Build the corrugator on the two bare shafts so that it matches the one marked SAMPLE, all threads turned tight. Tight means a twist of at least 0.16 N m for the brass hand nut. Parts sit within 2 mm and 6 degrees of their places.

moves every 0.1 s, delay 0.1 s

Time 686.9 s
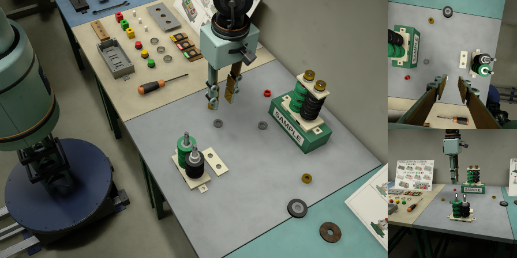C553 R528692421498600499413498451040e464510434

R538519540
R537520540
R537520539
R538522539
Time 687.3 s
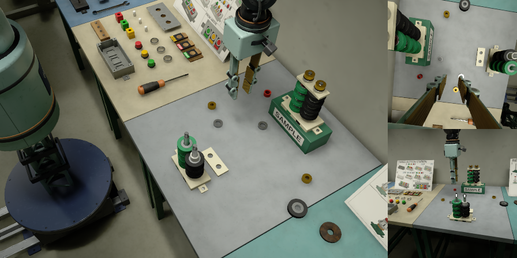C553 R544700437498600499413498451040e475520444

R537524539
R536526538
R535527537
R534530535
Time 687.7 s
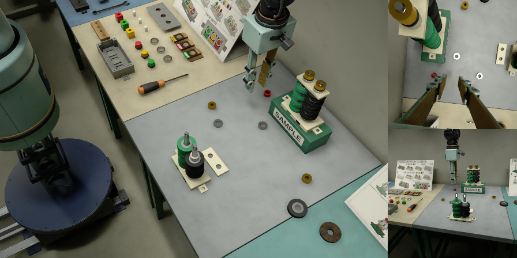C553 R559710453498600499413498451040e486534454

R533533533
R527534527
R520533520
R511526511
